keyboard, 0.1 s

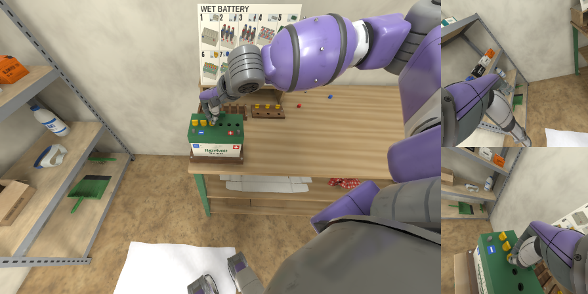R -29 347 369, 0 100 -1, -65 0 76, 0, tips 14 40 124, 16 56 125, 6 45 63, -10 43 55. L -480 276 -13, 0 100 0, 46 0 -89, 96, tips 15 12 123, 21 -106 124, 4 -106 125, -13 -107 122. Base. Head -27 53. Camera 1371, 0 80 60, 100 0 0

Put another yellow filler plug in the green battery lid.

R> a1 e12
